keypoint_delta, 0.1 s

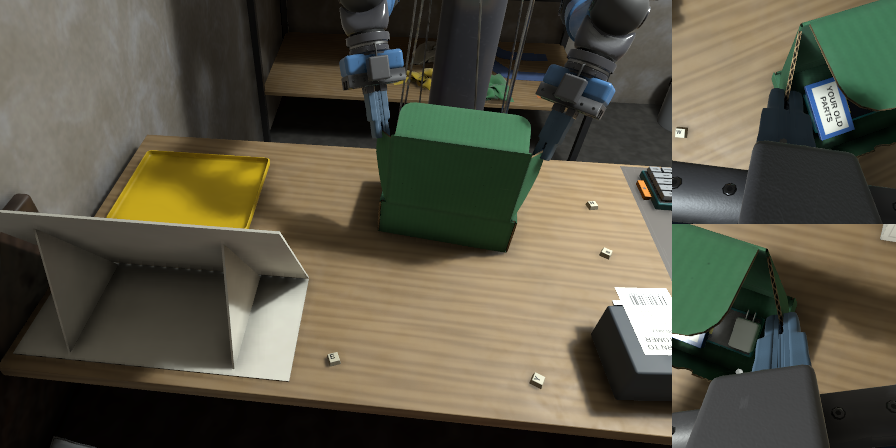R 71 491 722, 15 83 -53, -97 1 -25, 2. L 325 489 660, -37 84 -41, -75 -1 66, 2. Base. Camera 683, 0 70 71, 100 0 0

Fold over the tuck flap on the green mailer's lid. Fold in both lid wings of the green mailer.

R534500503459501491467500502 L472500518531501472530500486 B500500500
